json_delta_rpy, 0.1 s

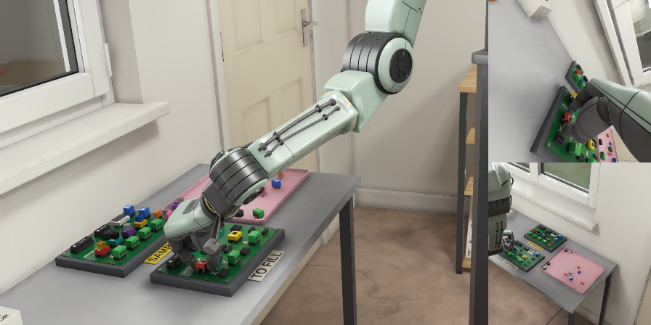R 250 478 40, 21 -35 -92, 93 36 7, 5, tips 16 40 148, 21 75 150, 8 54 76, -13 52 68. Camera -623 1045 576, 75 -58 -32, -64 -77 -9

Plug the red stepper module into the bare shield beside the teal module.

{"arm": {"position": {"x": 0.1, "y": 0.0, "z": 1.0}}}
